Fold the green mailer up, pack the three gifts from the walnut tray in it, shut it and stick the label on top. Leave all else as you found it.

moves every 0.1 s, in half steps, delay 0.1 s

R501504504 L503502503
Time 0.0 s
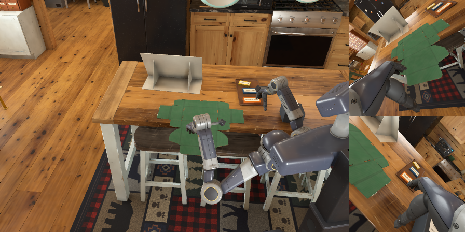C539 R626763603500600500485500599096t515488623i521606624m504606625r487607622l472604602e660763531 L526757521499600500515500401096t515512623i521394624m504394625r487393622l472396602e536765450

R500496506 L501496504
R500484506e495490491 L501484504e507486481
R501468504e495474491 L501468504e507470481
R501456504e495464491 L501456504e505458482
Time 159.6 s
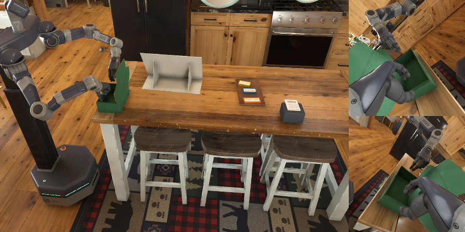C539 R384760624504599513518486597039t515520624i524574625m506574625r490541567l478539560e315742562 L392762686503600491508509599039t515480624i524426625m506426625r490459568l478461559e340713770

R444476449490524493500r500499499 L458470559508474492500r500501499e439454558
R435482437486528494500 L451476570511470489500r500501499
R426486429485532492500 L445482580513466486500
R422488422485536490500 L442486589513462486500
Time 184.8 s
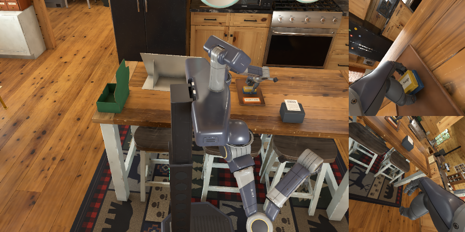C539 R639755456519598492543499590039t515520624i524574625m506574625r490540566l478539560e572747400 L630790680474597504493502400059t515490624i524414625m506418626r490460566l478461560e569715638

Lm500505500
Lm500506500
Lm500500499
hold
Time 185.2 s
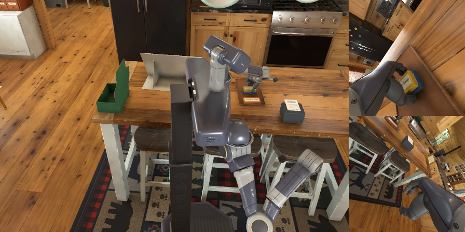C539 R639755456519598492543499590039t515520624i524574625m506574625r490540566l478539560e572747400 L630790680474597504493502400059t515492624i523415625m506422625r490460566l478461560e569715638

Lt500498500i500501500m500502499
Lt500491500i500505501m500506500r500500499l501500499
Lt501484499i500509500m500509499r500500497l501500497
Lt501481498i500512500m499510498
Lm499511497r500500497l501500497
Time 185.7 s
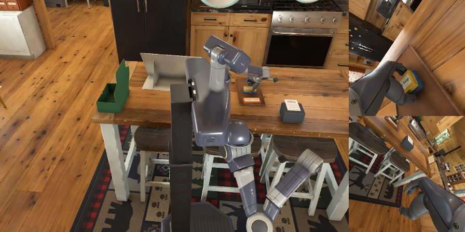C539 R639755456519598492543499590039t515520624i524574625m506574625r490540566l478539560e572747400 L630790680474597504493502400053t516488625i523418625m506422626r490460563l479461557e569715638

L500506500t500482497i500510499m500515496r500500497l501499497
L500496500t499482497m500516496
L500482500i500507499r500500497l500500498
L501468504t499480497r500499497l500500498
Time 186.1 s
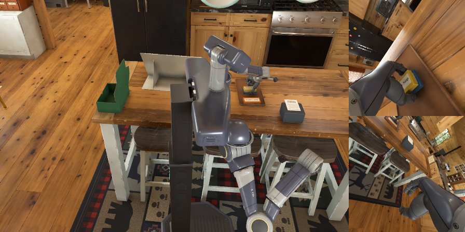C539 R639755456519598492543499590039t515520624i524574625m506574625r490540566l478539560e572747400 L630789680474597503493501400051t516488624i524422625m506423625r490460561l479460555e569714638

L500468494
L497476476500498500500i500504500r500499498l500499498e491464505
L495482454500496500500e495462504
L495488429498494501500e495466504
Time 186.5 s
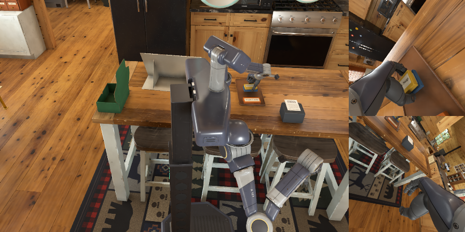C539 R639754456519598492543499590039t515520624i524574625m506574625r490540566l478539560e572747400 L629782674474597503494501400051t515488624i524421625m506423626r490459557l479459552e566709639

L495492437498494501500r500499499l500499499
L496498470
hold
Lr499499499
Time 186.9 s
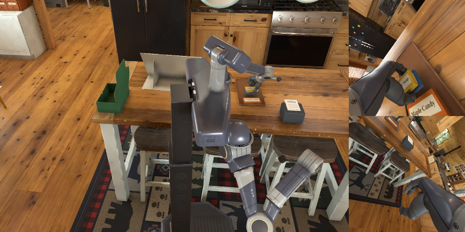C539 R639755456519598492543499590039t515520624i524574625m506574625r490540566l478539560e572747400 L628780665474597502497501400051t515488624i524421625m506423626r490458557l478459551e566707639

hold
hold
hold
L502502501
L502502501
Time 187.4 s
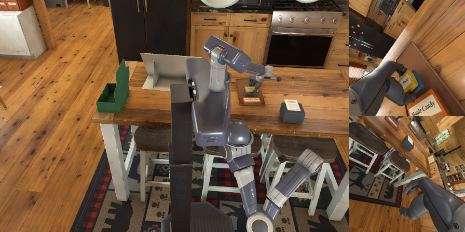C539 R639755456519598492543499590039t515520624i524574625m506574625r490540566l478539560e572747400 L628781665474597501497500400051t515488624i524421625m506423626r490457556l478458551e566707639

hold
hold
L497508459
L493512421500498500500e510488499
L492512425
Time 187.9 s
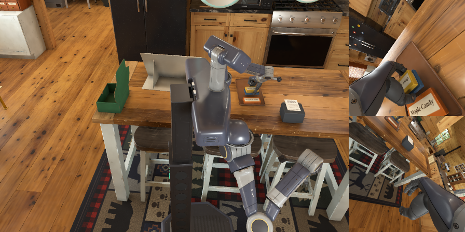C539 R639754456519598492543499590039t515520624i524574625m506574625r490540566l478539560e572747400 L628781659474597501497500400051t515488624i524421625m506423626r490457556l478458551e566708639

L494512450500498500500
L497516474
L498518494
L501518504
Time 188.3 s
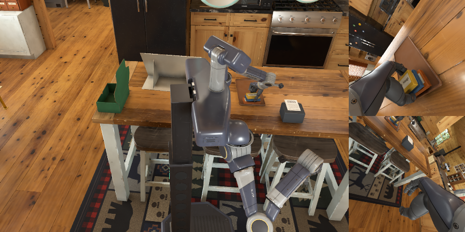C539 R639755456519598492543499590039t515520624i524574625m506574625r490540566l478539560e572747400 L627783649474597502498501400051t515488624i524421625m506423626r490457556l478458551e567709639

L501518504
hold
hold
hold
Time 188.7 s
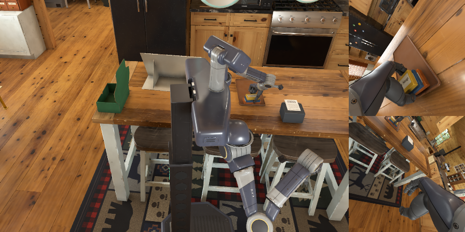C539 R639754456519598492543499590039t515520624i524574625m506574625r490540566l478539560e572747400 L627785649474597502498501400051t515488624i524422625m506423625r490457556l478458551e567710639

hold
Lt500490500i499502500m500508499
L500510500t501500500i500500501m500501500
Lt500501500i500498500m500499500
Lt500502500i500497500m500497500
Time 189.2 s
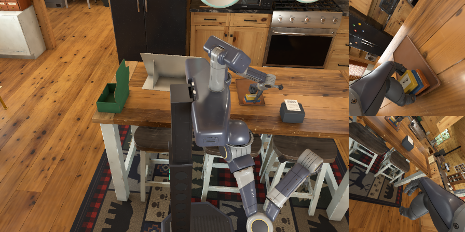C539 R639755456519598492543499590039t515520624i524574625m506574625r490540566l478539560e572747400 L628785649474597502498501400053t515490624i523421626m506422626r490457556l478458551e567710639

Lt500503500i500496500m500496500
Lt500506500i500494500m500492500r500501502l500501501
Lt500503500r501503503l500501504
Lt500501500r500502506l500501503
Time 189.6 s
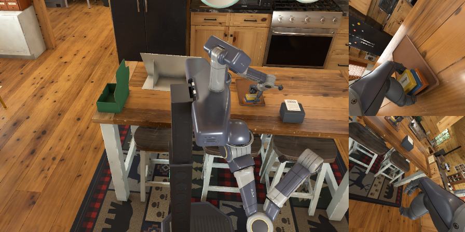C539 R639755456519598492543499590039t515520624i524574625m506574625r490540566l478539560e572747400 L628786649474597501498501400063t515494624i524415626m506416626r490458557l478459552e567710639

L499506504t500499500r500501504l501501505
L499510504498498499500r500500503l501501504
L500518506494498500500t500499500r500500502l501501504
L500524506492500500500r500500502
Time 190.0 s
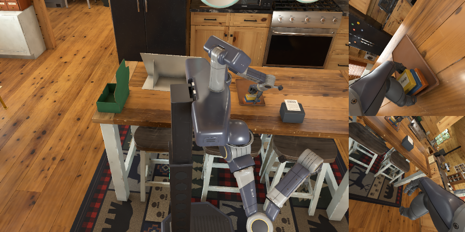C539 R639755456519598492543499590039t515520624i524574625m506574625r490540566l478539560e572747400 L627788649474597499499499400065t515494624i524414626m506413626r490460563l479461558e567712638

L500522506r500500502
L499514504r500500502l500500501
Lr500500503
L501514502496500499500
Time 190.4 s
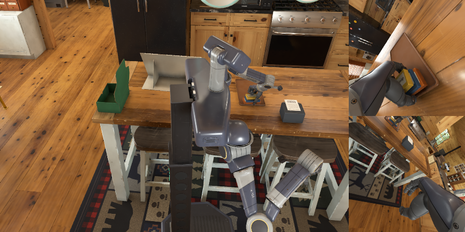C539 R639755455519598492543499590039t515520624i524574625m506574625r490540566l478539560e572747400 L627789649474597498498498400065t515493624i524414626m506413626r490461564l479461559e567713638

Lr500499503
hold
Lt500495500i500504500m500505500r499499501
hold
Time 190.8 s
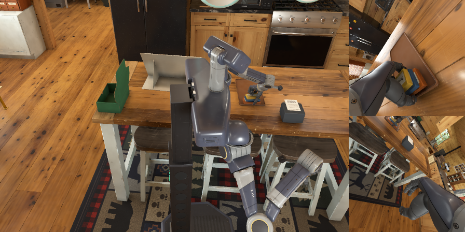C539 R639755456519598492543499590039t515520624i524574625m506574625r490540566l478539560e573747400 L628789649474596498499497400063t515492624i524414626m506414626r490460566l479461560e567713638

Lt500495500i500504500m500505500
Lt500501500i500505500m500505500
Lt500501500i500505500m500505500
Li500505500m500505500
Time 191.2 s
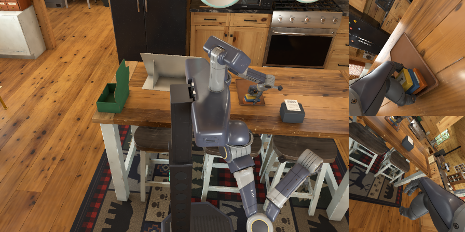C539 R639755456519598492543499590039t515520624i524574625m506574625r490540566l478539560e573747400 L627789650474596498499497400055t515491624i524421626m506421626r490460566l479461560e567713638

Li500505500m500505500
Lt500494500i500503500m500503499
Lt501481499i499508499m500508498r500500498l500500498
Lt502469495i499513497m500513496r500500497l501500497
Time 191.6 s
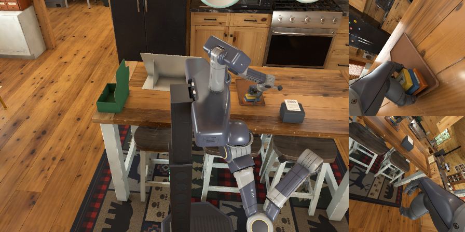C539 R639755456519598492543499590039t515520624i524574625m506574625r490540566l478539560e573747400 L627789650474596498499497400053t515491624i524423626m506423626r490460565l479461560e567713638

Lt502467493i499515496m500515495
Lt502466493i499517497m500517495r500500497l501499497
Lr500500497
Ll500500498
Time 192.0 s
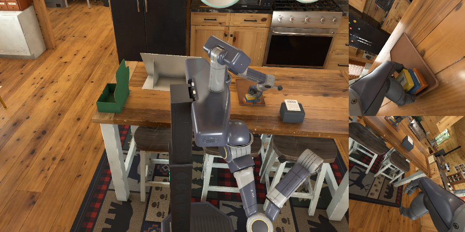C539 R639755456519598492543499590039t515520624i524574625m506574625r490540566l478539560e573747400 L627789650474596498499497400050t515489625i524424625m506424625r490460562l479460556e567713638

Lt502466492r500500497l500500498
L500506500e508482500
L502492501
L503476503500500500500r500499497l500499498
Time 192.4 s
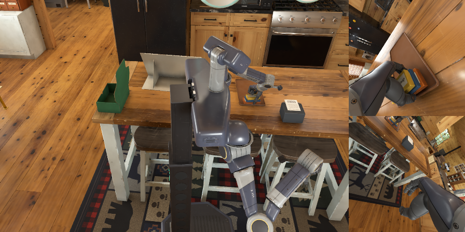C539 R639755456519598492543499590039t515520624i524574625m506574625r490540566l478539560e573747400 L628788649474597497498496400050t516489624i524424626m507424625r490460559l479460554e567711639

L502464506
L501460504
L501462502500500500500
L501474504r499499499l500499499
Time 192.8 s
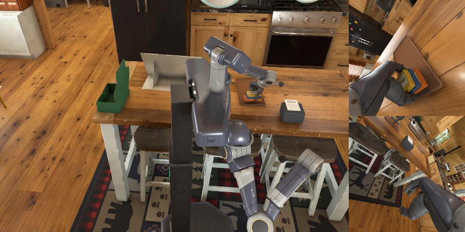C539 R639754456519598492543499590039t515520624i524574625m506574625r490540566l478539560e573747400 L628780650474597498498497400050t516489624i524424626m507424625r490459557l478459552e566707639

L502490506500500500500
L501500504
Lr500498499
hold
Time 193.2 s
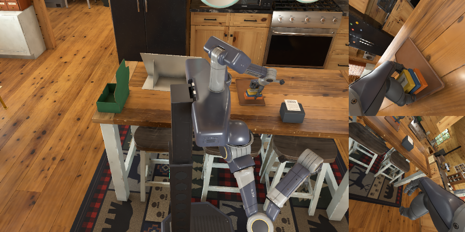C539 R639755456519598492543499590039t515520624i524574625m506574625r490540566l478539560e573747400 L628779650474597498498497400050t516489624i524424626m507424625r490458556l478458551e566707639

hold
hold
L499502504
L497502505
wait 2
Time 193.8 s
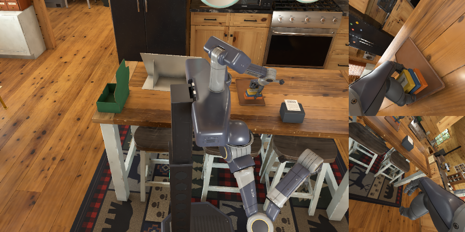C539 R639755456519598492543499590039t515520624i524574625m506574625r490540566l478539560e573747400 L628779650474597498499497400050t516489624i524424626m507424625r490457556l478458551e566707639

hold
L502496479500518500500
L505490457500534500500e500472500
L504488449500542500500e499466498
Re477510498 L503490449500544500500e499470498
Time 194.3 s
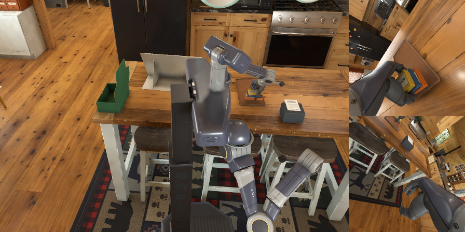C539 R639754456519598492543499590039t515520624i524574625m506574625r490540566l478539560e572747400 L629777644474597503482498402050t516489624i524424626m507424625r490457556l478458551e563703639

L502492448498544501500e501476498
L505488451498546499500e501472498
L503492451498550501500e498476499
L503488451500552500500e498474499
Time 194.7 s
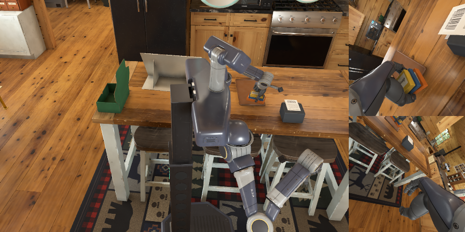C539 R639754456519598492543499590039t515520624i524574625m506574625r490540566l478539560e572747400 L630774633476596511449498414050t516489624i524424626m507424625r490457556l478458551e559699640

L503490449498552501500e498474499
L503490451498554501500e501474496
L503490451500556500500e501476496
L503490451500556500500e498476499
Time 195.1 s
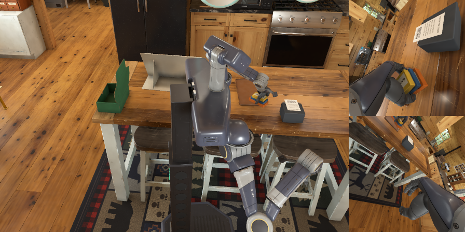C539 R639755456519598492543499590039t515520624i524574625m506574625r490540566l478539560e572747400 L631772622482596520419497441050t516489624i524424626m507424625r490457556l478458551e553695640

L501490452498556501500e499474496
L501490452498556501500e503474495
L501490452498556499500e506472492
L501488452498556499500
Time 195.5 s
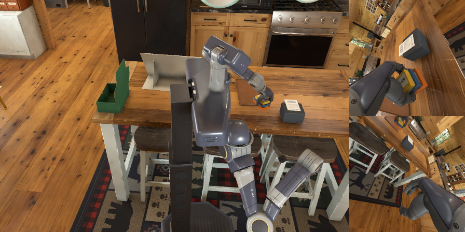C539 R639755456519598492543499590039t515520624i524574625m506574625r490540566l478539560e572747400 L632769612491596526403497475050t516489624i524424626m507424625r490457556l478458551e549692639

L501490452498556501500
L502490454498556501500e517482493
L502490454498554501500e518492497
L502488456498552501500e519502501
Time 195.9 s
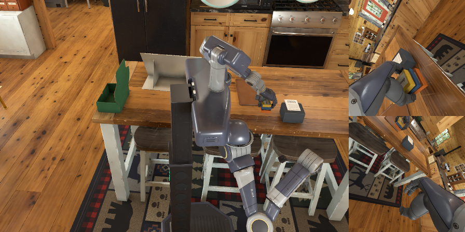C539 R639755456519598492543499590039t515520624i524574625m506574625r490540566l478539560e572747400 L633767601502596526402497517050t516489624i524424626m507424625r490457556l478458551e546688638

L500488456500550500500e523504502
L500488456500550500500e533494499
L502486456501548502500e543486498
L503486458501546502500e549486497
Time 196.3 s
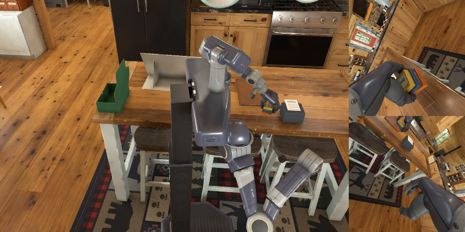C539 R639755456519598492543499590039t515520624i524574625m506574625r490540566l478539560e572747400 L634764590512596524415498553050t516489624i524424626m507424625r490457556l478458551e546688638

L503488458498544501500e551494496
L499490461498538501500
L498492480500524500500
hold
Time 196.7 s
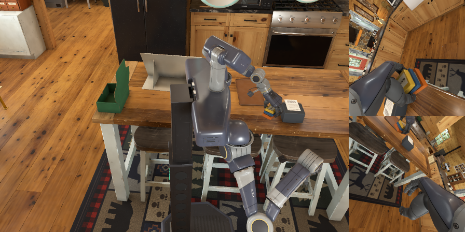C539 R639755456519598492543499590039t515520624i524574625m506574625r490540566l478539560e572747400 L635761578519597518438497578050t516489624i524424626m507424625r490457556l478458551e550691639

L500500506
Lt503467492i498517496
hold
hold
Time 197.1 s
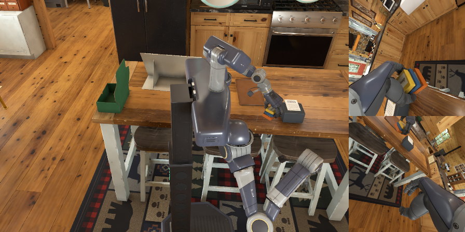C539 R639755456519598492543499590039t515520624i524574625m506574625r490540566l478539560e572747400 L636761578519596518439497579050t516489624i524424626m507424625r490457556l478458551e550691639

hold
L498498509
L496498509
hold
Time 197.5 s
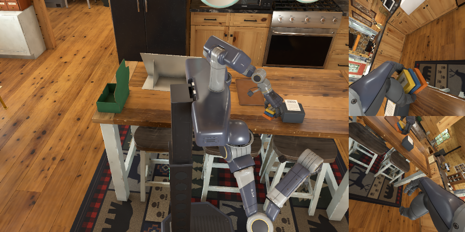C539 R639755456519598492543499590039t515520624i524574625m506574625r490540566l478539560e572747400 L636761578519596518439497579050t516489624i524424626m507424625r490457556l478458551e550691639

L498498507
hold
hold
B499500500
B496500500
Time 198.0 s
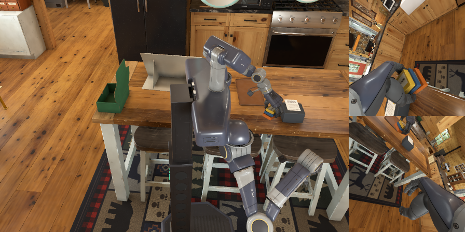C539 R639755456519598492543499590039t515520624i524574625m506574625r490540566l478539560e572747400 L636761578519596518439497579050t516489624i524424626m507424625r490457556l478458551e550691639

B491501500
B486501501
B481501501
B477502501
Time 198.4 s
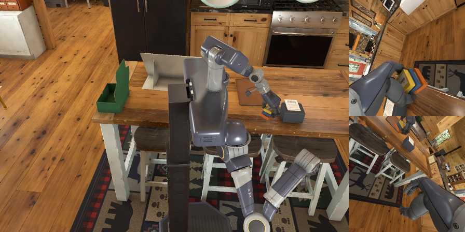C539 R633755456519598492543499590039t515520624i524574625m506574625r490540566l478539560e567747400 L630761578519596518439497579050t516489624i524424626m507424625r490457556l478458551e544691639

B473503501
B468503501
B464503502
B460503502
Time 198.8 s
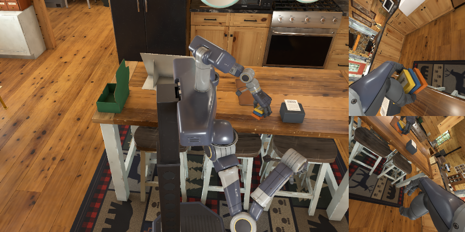C539 R620755457519598492542499591039t515520624i524574625m506574625r490540566l478539560e554747401 L616761579519596518438497579050t516489624i524424626m507424625r490457556l478458551e530691640

B456503502
B452503502
B448504502
B445505502
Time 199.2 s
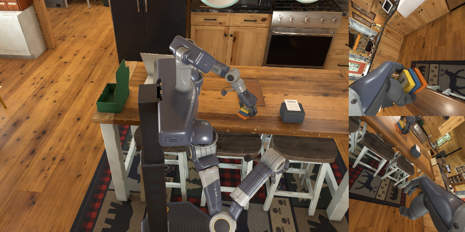C539 R600755458519598492542499591039t515520624i524574625m506574625r490540566l478539560e534747401 L595761580519596519438497578050t516489624i524424626m507424625r490457556l478458551e508691641

B442505502
B439504503
Lt501467493 B437505503
B435505503
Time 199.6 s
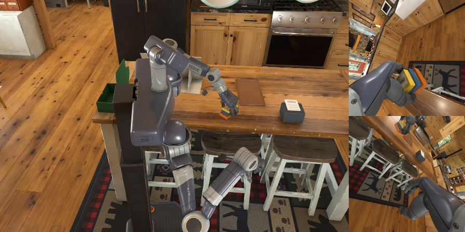C539 R573755460519598492541499591039t515520624i524574625m506574625r490540566l478539560e508747402 L568761582519596519437497578050t516489624i524424625m507424625r490457556l478458551e481691641

B432505503
B430505503
B429506503
B427506503
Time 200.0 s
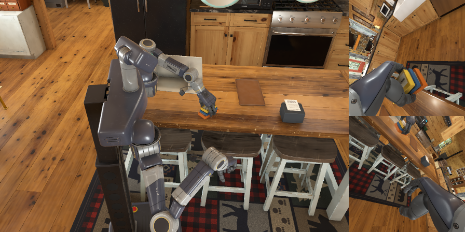C539 R547755461519598492540499592039t515520624i524574625m506574625r490540566l478539560e486747403 L541761583519596519437497577050t516489624i524424625m507424625r490457556l478458551e457691642

B426506503
B426505503
B426505503
B425506504
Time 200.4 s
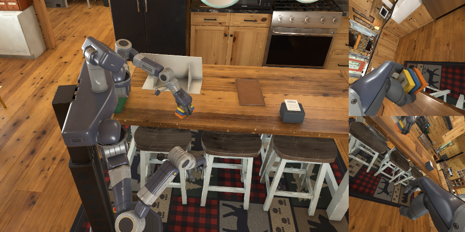C539 R511754462519598493539499592039t515520624i524574625m506574625r490540566l478539560e447747403 L503761584518596519436497577050t516489624i524424625m507424625r490457556l478458551e416691642

B426506504
B426506503
B427506503
B428506503
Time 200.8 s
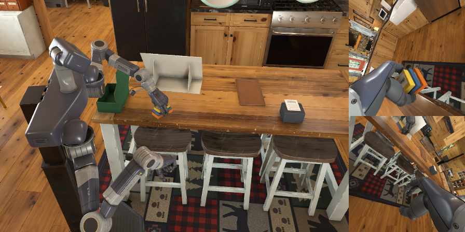C539 R483755463519598493538499592039t515520624i524574625m506574625r490540566l478539560e424747404 L474761585518596519435497576050t516489624i524424625m507424625r490457556l478458551e390691642

B430505503
B431505503
B433505503
B436505503
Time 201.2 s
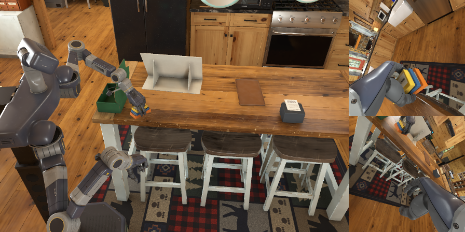C539 R449755463519598493537499593039t515520624i524574625m506574625r490540566l478539560e386747404 L439761585518596519434497575050t516489624i524424625m507424625r490457556l478458551e350691641

B439505502
B441505502
B444504502
B447504503
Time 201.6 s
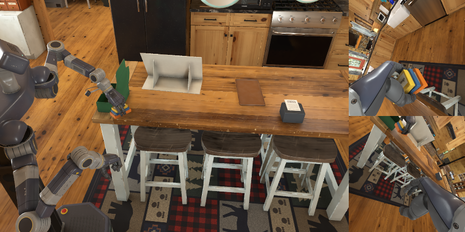C539 R425754465520598493537499593039t515520624i524574625m506574625r490540566l478539560e367747403 L413761587518596519434498575050t516489624i524424625m507424625r490457556l478458551e330691641

B450504502
L520504490 B455504502
B459503502
L500502508 B462503502
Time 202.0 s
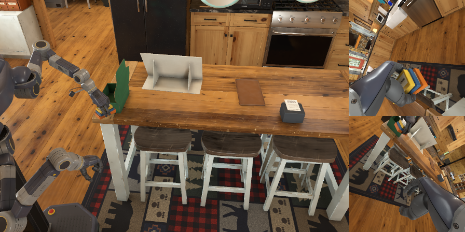C539 R404755463519598493536499593039t515520624i524574625m506574625r490540566l478539560e341747403 L392761585518596520433497575050t516489624i524424625m507424625r490457556l478458551e307690640

B466503501
B471503501
B475502501
L509502502 B480501501
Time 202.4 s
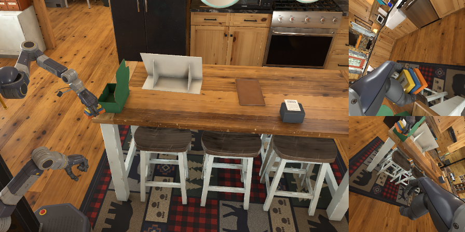C539 R390754464520598493536499593039t515520624i524574625m506574625r490540566l478539560e328747403 L377761585518596520433497574050t516489624i524424625m507424625r490457556l478458551e293690640

B485501501
B489501501
B493500500
B497501500
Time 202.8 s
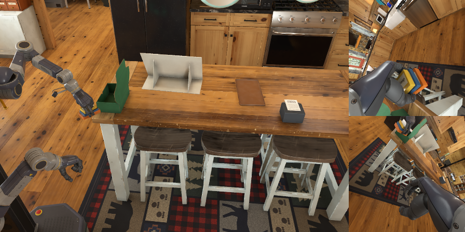C539 R385754464520598493536499593039t515520624i524574625m506574625r490540566l478539560e324747403 L372761585518596520433497574050t516489624i524424625m507424625r490457556l478458551e288690640

B498507502
B495517505
B492527509
B488536512
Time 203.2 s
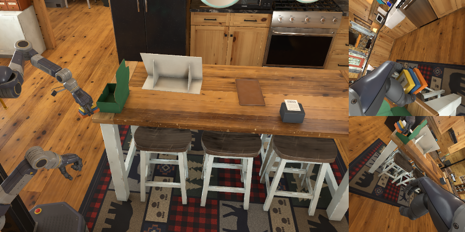C539 R384755470519598494534499594039t515520624i524574625m506574625r490540566l478539560e322747410 L369761592517596520432497573050t516489624i524424625m507424625r490457556l478458551e282690646

B485544514
B483551516
B481556518
B479560519
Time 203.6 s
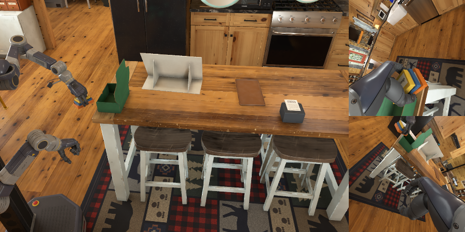C539 R375754497520598494530499596039t515520624i524574625m506574625r490540566l478539560e317747432 L354761618516596521428497570050t516489624i524424625m507424625r490457556l478458551e265690666

B479562519
B479566523
L502496479502502499500 B479566523
B479561520
